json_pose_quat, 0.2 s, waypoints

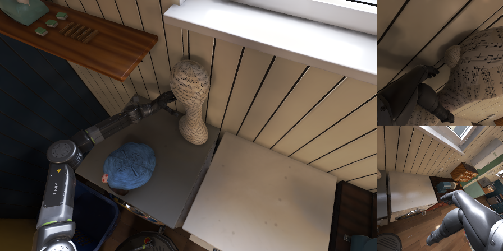R 301 8 1506, 0 0 -100, 100 0 0, 96, tips 15 -12 123, 21 106 124, 4 106 125, -13 107 122, -28 104 102. L 535 675 1097, 84 -53 -6, -54 -84 0, 96, tips 15 16 121, 21 -110 122, 4 -110 123, -13 -111 119, -29 -108 100. Camera 430 189 1803, 13 45 -88, 95 -32 -2
{"right": {"position": [0.301, 0.008, 1.506], "rotation": [0.001, 0.707, 0.707, 0.001], "gripper": 0.096, "thumb": [0.015, -0.012, 0.123], "index": [0.021, 0.106, 0.124], "middle": [0.004, 0.106, 0.125], "ring": [-0.013, 0.107, 0.122], "little": [-0.028, 0.104, 0.102]}, "left": {"position": [0.535, 0.675, 1.097], "rotation": [0.190, 0.700, -0.204, 0.658], "gripper": 0.096, "thumb": [0.015, 0.016, 0.121], "index": [0.021, -0.110, 0.122], "middle": [0.004, -0.110, 0.123], "ring": [-0.013, -0.111, 0.119], "little": [-0.029, -0.108, 0.100]}}

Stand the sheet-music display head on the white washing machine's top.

{"right": {"position": [0.302, 0.008, 1.506], "rotation": [0.000, 0.707, 0.707, 0.001]}, "left": {"position": [0.570, 0.652, 1.094], "rotation": [0.188, 0.702, -0.205, 0.656], "thumb": [0.015, 0.017, 0.121], "middle": [0.004, -0.111, 0.123], "ring": [-0.013, -0.112, 0.119], "little": [-0.029, -0.109, 0.099]}}
